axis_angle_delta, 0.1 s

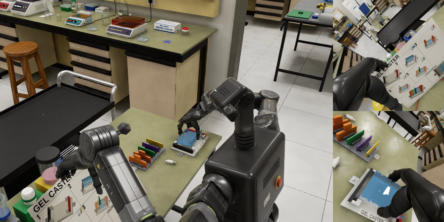R 425 -254 51, -12 5 -99, 99 11 -12, 73, tips 15 3 125, 24 91 125, 7 91 125, -10 42 56, -22 41 51. L 339 437 334, 0 0 -100, -100 0 0, 96, tips 15 12 123, 21 -106 124, 4 -106 125, -13 -107 122, -28 -104 102. Base. Camera -233 829 975, 50 -68 -53, -80 -60 1

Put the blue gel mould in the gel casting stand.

right position: 0.0 0.0 -0.6; rotation: 0.05 -0.99 0.14 1.8; gripper: 5.8; thumb: 0.1 1.9 0.0; index: -0.1 -0.8 0.0; middle: 0.0 -1.0 -0.1; ring: 0.0 0.0 0.0; little: 0.0 0.0 0.0
left position: 0.0 0.0 0.0
base: 0.0 0.0 0.0
